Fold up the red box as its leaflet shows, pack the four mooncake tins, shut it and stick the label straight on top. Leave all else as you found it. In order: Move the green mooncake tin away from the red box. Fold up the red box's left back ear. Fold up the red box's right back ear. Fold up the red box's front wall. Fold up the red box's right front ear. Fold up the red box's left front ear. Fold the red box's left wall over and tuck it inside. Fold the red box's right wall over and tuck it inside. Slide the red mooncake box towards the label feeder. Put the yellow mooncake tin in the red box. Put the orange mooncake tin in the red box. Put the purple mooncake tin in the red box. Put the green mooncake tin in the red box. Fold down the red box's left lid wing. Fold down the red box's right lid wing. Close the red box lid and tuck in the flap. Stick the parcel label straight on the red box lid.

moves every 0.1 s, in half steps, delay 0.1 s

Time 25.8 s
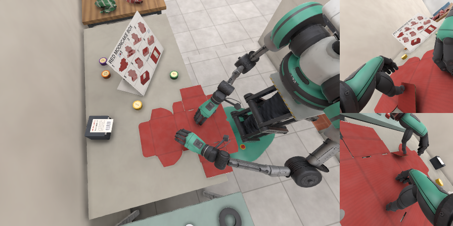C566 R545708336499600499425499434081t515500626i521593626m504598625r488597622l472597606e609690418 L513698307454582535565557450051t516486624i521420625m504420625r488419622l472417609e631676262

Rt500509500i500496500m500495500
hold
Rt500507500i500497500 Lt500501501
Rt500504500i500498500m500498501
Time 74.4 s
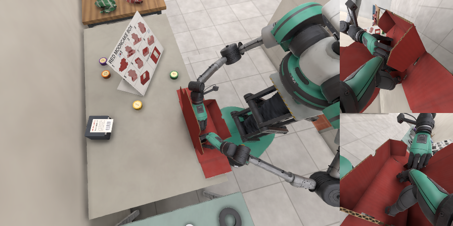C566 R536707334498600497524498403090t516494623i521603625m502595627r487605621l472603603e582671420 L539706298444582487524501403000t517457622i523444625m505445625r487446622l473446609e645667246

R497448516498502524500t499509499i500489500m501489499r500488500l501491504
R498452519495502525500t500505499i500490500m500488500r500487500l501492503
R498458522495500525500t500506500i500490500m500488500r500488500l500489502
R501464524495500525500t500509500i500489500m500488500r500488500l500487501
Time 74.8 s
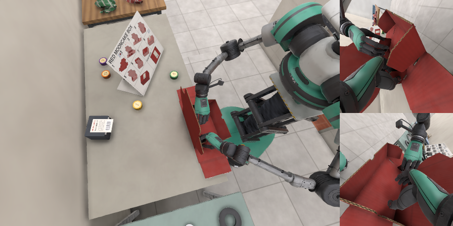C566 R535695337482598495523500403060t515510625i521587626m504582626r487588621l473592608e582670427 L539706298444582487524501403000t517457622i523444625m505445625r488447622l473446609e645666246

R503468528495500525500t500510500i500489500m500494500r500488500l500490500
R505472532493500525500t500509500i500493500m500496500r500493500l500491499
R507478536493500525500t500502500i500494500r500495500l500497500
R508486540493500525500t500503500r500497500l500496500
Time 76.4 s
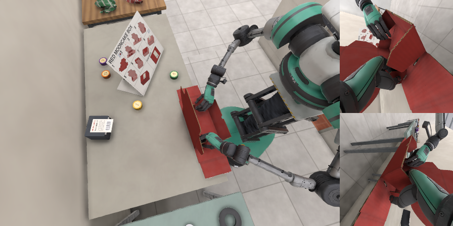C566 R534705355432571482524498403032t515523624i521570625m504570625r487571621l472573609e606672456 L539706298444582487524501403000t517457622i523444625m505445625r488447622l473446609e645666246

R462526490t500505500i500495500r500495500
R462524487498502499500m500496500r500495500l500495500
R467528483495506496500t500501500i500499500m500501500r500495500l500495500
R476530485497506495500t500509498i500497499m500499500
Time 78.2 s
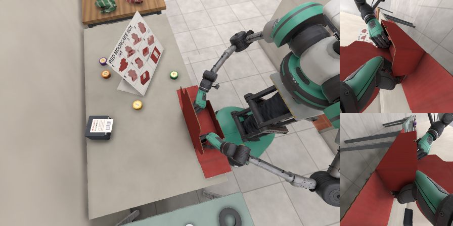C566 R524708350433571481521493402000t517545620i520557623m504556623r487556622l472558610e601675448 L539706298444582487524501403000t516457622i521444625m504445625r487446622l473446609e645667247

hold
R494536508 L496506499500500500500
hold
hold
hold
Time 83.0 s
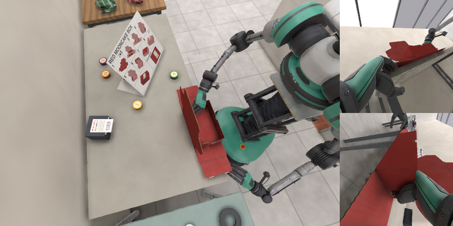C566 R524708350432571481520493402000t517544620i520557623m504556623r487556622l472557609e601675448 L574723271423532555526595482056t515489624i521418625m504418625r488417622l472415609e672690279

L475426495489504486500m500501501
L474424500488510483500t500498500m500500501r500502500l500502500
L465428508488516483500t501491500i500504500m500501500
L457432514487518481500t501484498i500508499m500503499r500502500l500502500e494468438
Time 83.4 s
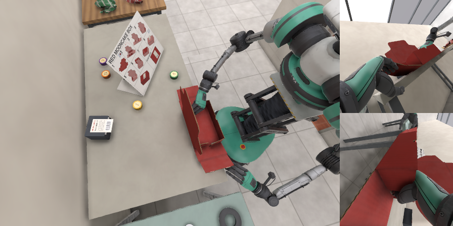C566 R524708350432571481520493402000t517544620i520557623m504556623r487556622l472557609e601675448 L570708272429544555535590473053t515487624i521419625m504419626r488419622l472417609e679687274

L452436521485520483500t500500501i500501500m500501500r500501500l500501500e479468434
L452442528486522486500t499505500e469468436
L452450541487522487500i500495501
L452456549489520488500t500504500i500496501
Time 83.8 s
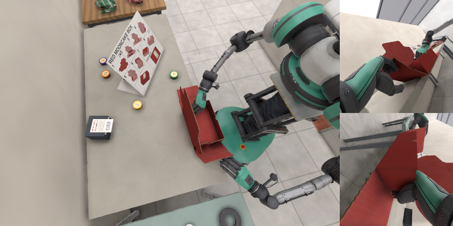C566 R524708350432571481520493402000t517544620i520557623m504556623r487556622l472557609e601675448 L562696277443556560539583459047t515484624i521423625m504421625r488420622l472418609e675681262

L456466557490518490500i500496501
L460476562491516492500i500496500m500499500r500499500l500499500
L460486568492516494500
L463496568494516495500t500503500i499494500m500497500r500497500l500497500
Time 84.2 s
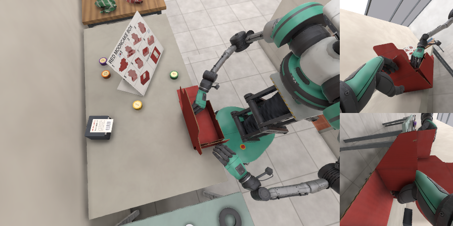C566 R524708350432571481520493402000t517544620i520557623m504556623r487556622l472557609e601675448 L555689289455564562538577448051t515486624i521420626m504420625r488419622l472418609e666677255

L466506558491518492500i499494500e448492491
L472516544486518491500t500504500i500493500m500497500r500497500l500497500e448486488
L473522533482520490500i500493500m500497500r500497500l500498500
L474526525479522488500t500503500i501494499l500498500
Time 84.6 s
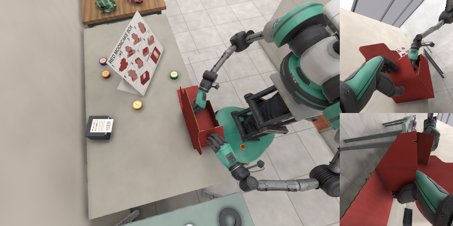C566 R524708350432571481520493402000t517544620i520557623m504556623r487556622l472557609e601675448 L550690299466571562535570438058t515489624i520415626m504417625r488416622l472414609e656676253

L476524517474524487500
L477524509472524487500m500498500r500499500l500499500
L479524506467518486500i500502500
L481522508465512487500t500501500i500503501m499497500r500499500l500499500
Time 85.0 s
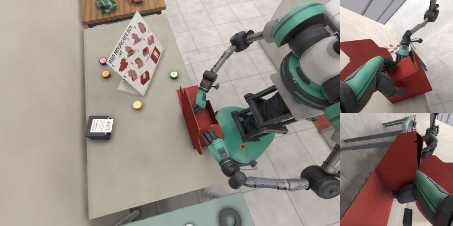C566 R524708350432571481520493402000t517545620i520557623m504556623r487556622l472557609e601675448 L547694302482583552528555422064t515492624i521411625m504415625r488414622l472412609e643672252

L484520507462508487500
L485520509465506487500t500499500i500502500m499500500r500501500l500501500
L487518507472504490500t501491500i500505500m500503500
L489520507478502492500t501488499i500506500m500504500r500505500l500505500
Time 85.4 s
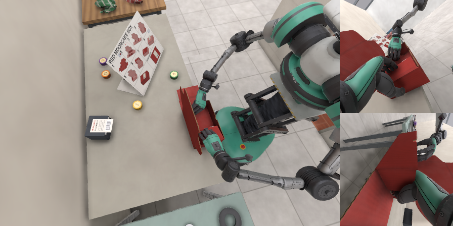C566 R524708350432571481520493402000t517545620i520557623m504556623r487556622l472557609e601675448 L546698302492595530527532409063t515492625i521414625m504413625r488414622l472412609e634667251

L491520505484500495500t500494500i500503500m500503500
L492520504487500497500t500495499i500504500m500504500r500507500l500507500
L495522503488500496500t500496500i500504500m500505500r500506500l500506500
L495524503488500496500i500504500r500505500
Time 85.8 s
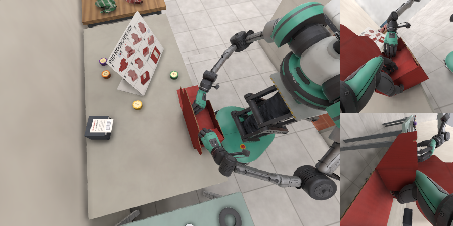C566 R524708350432571481520493402000t517545620i520557623m504556623r487556622l472557609e601675448 L545700303494598520527521406049t515483624i521419625m504417625r488420622l472419609e631666252

L495524503491500495500t500496500i500504500m500504500r500504500l500503500
L497526503493500497500t500495499i500504500r500503500l500503500
L499526502493500497500t500494499m500502500r500501500l500503500
L500528500493500497500t500494499m500503500l500503500
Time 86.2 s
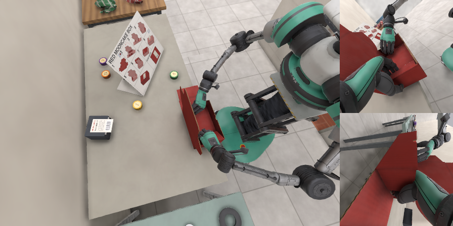C566 R524708350432571481520493402000t517544620i520557623m504556623r487556622l472557609e601675448 L545703303496599513528514405043t515481624i521423625m504422625r488425622l472424609e630665252

L500526500494500498500t501493500i500503500m500503500r500501500
L498524499494504498500t501493500i500504500m500503500l500502500
L499522494494516498500t501492499i500505500m500503500l500502500
L499522492497524497500t501490498i500506499m500504499r500501500l500503500
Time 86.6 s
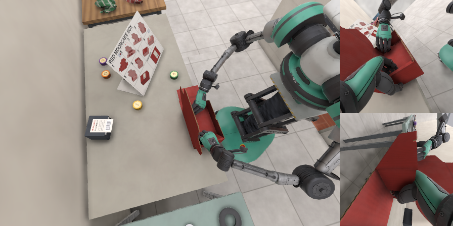C566 R524708350432571481520493402000t517545620i520557623m504556623r487556622l472557609e601675448 L546707302498600508527509404037t515477624i521426625m504425625r488426622l472426609e630666252

L498516493498518499500t501490498i500507499m500505500r500502500l500503500
Lt501491499i500507499l500503500
Lt500492498i500507499m500504500r500502500
Lt500490498i500508499m500504500r500502500l500503500
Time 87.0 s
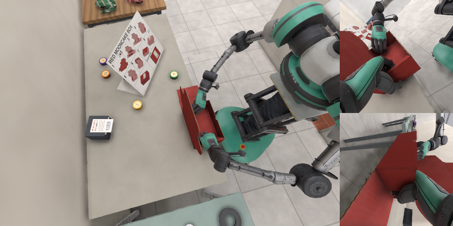C566 R524708350432571481520493402000t517545620i520557623m504556623r487556622l472557609e601675448 L546708300499600507517507402026t516471623i521430625m504430625r488428622l472430609e627665253

L496506499t500488497i500509498m500504499
L497506495t501487497i500510498m500504499r500502500l500502500
L498506493t501485496i500511498m500505499r500502500l500502500
L498504493t501485496r500502499
Lt501485495i500513497m501507498r500503499l500502500
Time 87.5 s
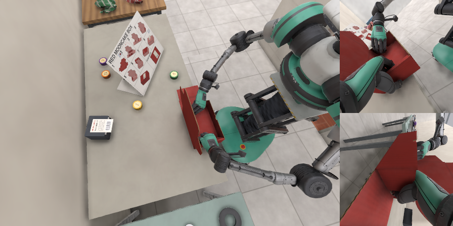C566 R524708350432571481520493402000t517545620i520557623m504556623r487556622l472557609e601675448 L546708300499600507517507402023t516469623i521430625m504431625r488430622l472433609e627665253

Lt501484495i499515496m501508498l500502500
Lt501483494i499516495m501509497
Lt501482493i499517495
Lt501481493r500501500
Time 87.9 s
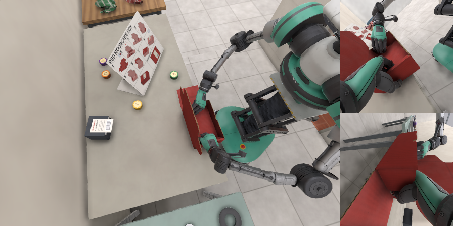C566 R524708350432571481520493402000t517545620i520557624m504556623r487556622l472557609e601675448 L546708300499600507517507402022t516468623i521431625m504431625r488432621l472435609e627665253

Lt501480492
Lt502479492i500517495m500509497r500502500
hold
L497504495t502477491i500519495m500510497r500502500l500501500
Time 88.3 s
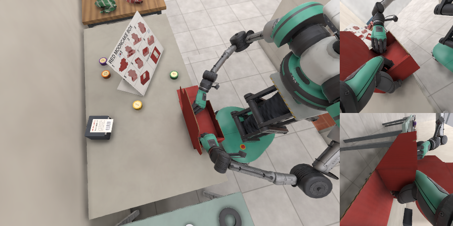C566 R524708350432571481520493402000t517545620i520557623m504556623r487556622l472557609e601675448 L546708300499600507517507402020t516467623i520431625m504432625r488433621l472435609e627665253

L496504492t502476491i500518495r500502500
L498504493t502475490i499518494m500509497r500502500l500502500
Lt502475490i499518494m500509497r500502500l500502500
Lt503476489i499519494m501509497r500502500l500503500
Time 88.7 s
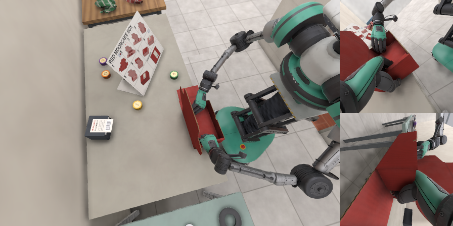C566 R524708350432571481520493402000t517545620i520557623m504556623r487556622l472557609e601675448 L547708298499600507517507402011t515463622i521436625m504437624r488436621l472436609e628665253

Lt503476488i500517494m501508497r500502500
Lt504475488i500516494r500503500l500503500
Lt504474487i499517493m500507498
Lt504473486i499518493r500503499l500502500
Lt504471485i498519492m500508497r500503499l500502500
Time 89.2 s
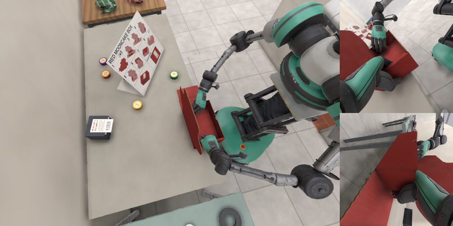C566 R524708350432571481520493402000t517544620i520557623m504556623r487556622l472557609e601675448 L547708298499600507517507402004t515460622i521441624m504441623r488439621l472440609e628665253

Lt504470484i499520492m500509497
Lt503473487i498518493m500508497r500501500
Lt502479491i499514495m500506498l500501500
L496506502t501484494i497511496m500504498r500499501
L494510501t501488496i500509497m500503499
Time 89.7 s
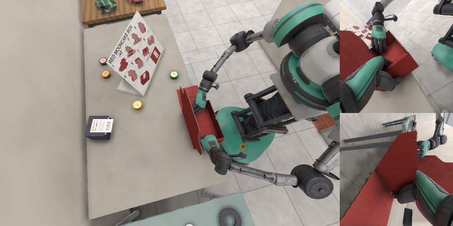C566 R524708350432571481520493402000t517544620i520557623m504556623r487556622l472557609e601675448 L547708298499600507517507402004t515460623i521442625m504442624r488442620l472442609e628665253

L494516501t501491497i500507498
L494520501t501493498i500506498m501502499
L494522501t500494498i500505498
L496522499t500495498
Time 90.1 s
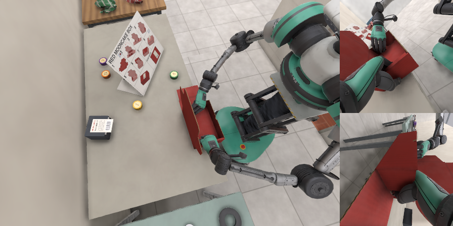C566 R524708350432571481520493402000t517544620i520557624m504556623r487556622l472557609e601675448 L547709298499600507517508402005t515461623i521441625m504442624r488441621l472443609e628665253

Li500504499m500501500
Lt500495499
Lt500494499i499503500
Lt500495499i499503499
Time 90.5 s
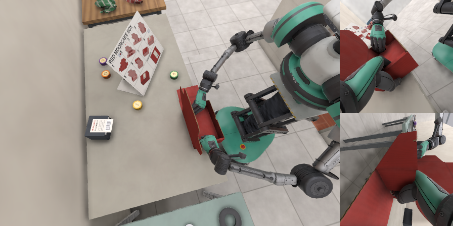C566 R524708350432571481520493402000t517544620i520557624m504556623r487556622l472557609e601675448 L547710298499600507517508402005t516462623i522441625m504442624r488441621l472443609e628665253

Lt500494498i499504499m500502499l500501500
L496506499
Lm500503499
hold
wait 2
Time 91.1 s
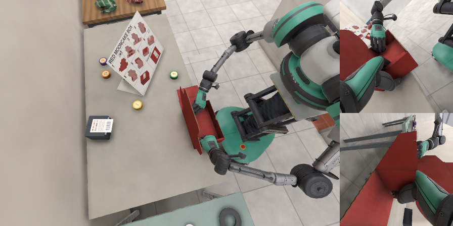C566 R524708350432571481520493402000t517544620i520557624m504556623r487556622l472557609e601675448 L547710298499600507517507402007t515463623i521441625m504442624r488441621l472443609e628665253

Lt500497499i500502499m500501499
Lt500501500i500501500m500501500
Li500499500m500499500r500499500l500499500
Lt500502500i500498500m500498500r500498500l500498500
Lt500502500i500497500m500497500r500497500l500497500
Lt500503500i500497500m500497500r500496500l500496500
Lt500507500i500494500m500494500r500494500l500490500
Lt500507501m500495501l499490500
Lt500506501m500496501r500497501l500492500
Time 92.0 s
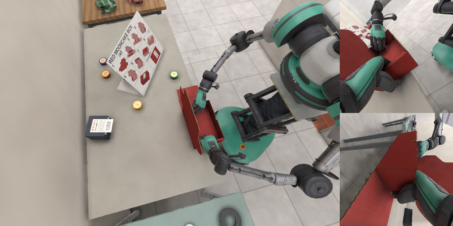C566 R524708350432571481520493402000t517544620i520557623m504556623r487556622l472557609e601675448 L547710298499600507517507402015t515467623i521436625m504437624r488436621l472438609e628665253

Lt500504501m500498501
L490502502496498505500r500499500
L485498506487492513500m500499500
L482496506482490522500
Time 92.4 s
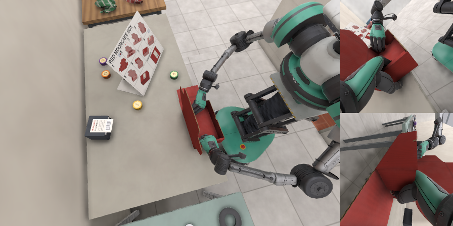C566 R524708350432571481520493402000t517544620i520557623m504556623r487556622l472557609e601675448 L546710298498600506517507402025t515473624i521433625m504433625r488433622l472430609e628665253

L483496505484492526500
L485498503487494528500
L487502500489496532500
L488504498491500534500
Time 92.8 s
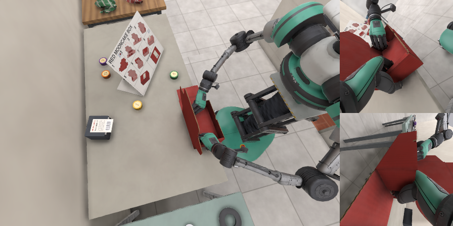C566 R524708350432571481520493402000t517544620i520557623m504556623r487556622l472557609e601675448 L543708299481598495522500403026t515473625i521433625m504433625r488432621l472430609e632665250

L490506497491500534500
L488508496492500532500
L488510498492500532500
L487510497491500534500
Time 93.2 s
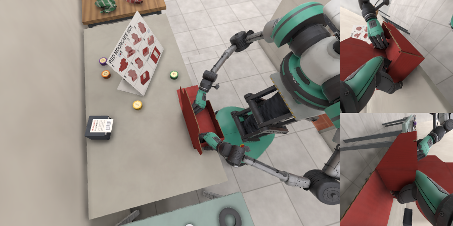C566 R524708350432571481520493402000t517544620i520557623m504556623r487556622l472557609e601675448 L541708299458590489523499403026t515473625i521433625m504433625r488432621l472430609e640666248

L488508498491500534500
L490512497493500525500t500494500i500505500m500505500r500504500l500505500
L494518498497500513500
L496522499i500505500m500505500l500506500
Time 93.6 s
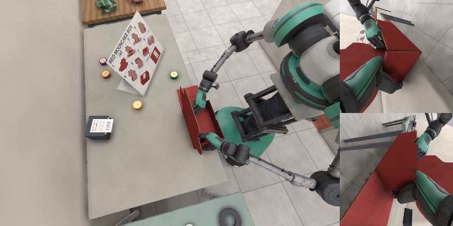C566 R524708350432571481520493402000t517544620i520557623m504556623r487556622l472557609e601675448 L539708298440578484523498403024t515473625i521434625m504434625r488433621l472431609e646667247

L496526499t500495500i500505500m500505500r500504500l500506500
L496528499t500497500i500505500m500505500r500504500l500506500
Lt500500499i500505500m500505500r500504500l500506500
Rt501518491i500486495m500495498r500498500l500498500 L497526497i500505500m500505500r500504500l500506500
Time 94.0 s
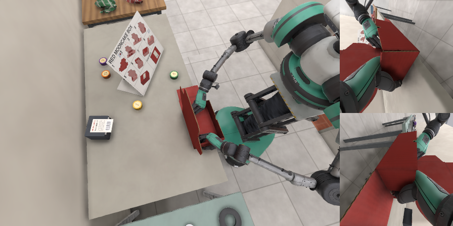C566 R524708350432571481520493402000t517545620i520557624m504556623r487556622l472557609e601675448 L538709298438577484524499403013t515468625i521440625m504440625r488438621l472439610e646668247

Li500505500m500505500r500504500l500506500
Lt501499500i500506500m500505500r500504500
Rr501495498 Li500503500m500500499r500505500l501504500
L495528496t501490498i500505498m500501499r500507500
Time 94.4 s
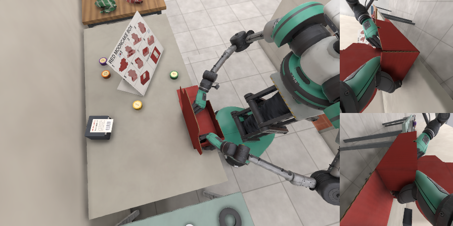C566 R524708350432571481520493402000t517544620i521557624m504556624r487555622l472556610e601675448 L538709298439578485523500403009t514470624i521445626m504446626r488443621l472446610e646668247

L497530495t502481494i500508496m500503498
L497532495t503477491i500511494m500505497
L497532497r500503499l500501499
L497534497t503477492i499511496m501506498l500502499
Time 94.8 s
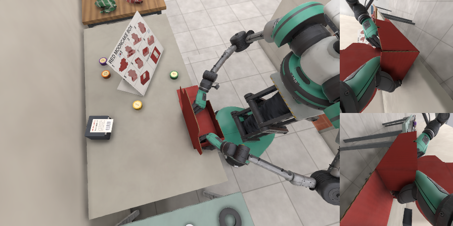C566 R524708350432571481520493402000t517544621i521556624m504556624r488554622l472556610e601675447 L538709298439578485524499403005t515467624i521447625m504447625r487448622l473448610e646668247

Lr501504498
Ll500501500
hold
hold
R498520506 L498516496498502499500
